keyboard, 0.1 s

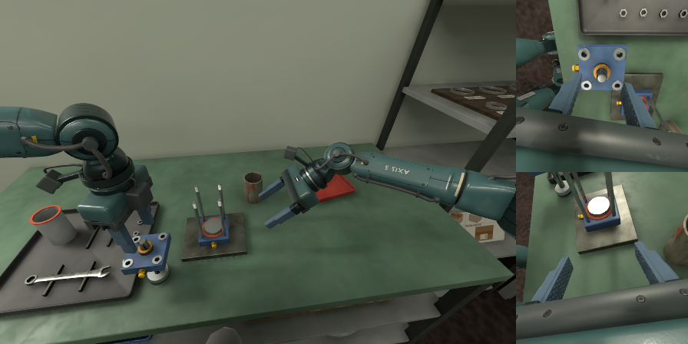R 23 407 383, -77 63 -11, -13 1 99, 85. L -225 344 262, -1 100 -1, 9 1 100, 54. Base. Camera 501, 0 61 79, 100 0 0

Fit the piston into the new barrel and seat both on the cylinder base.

L> f10 x30
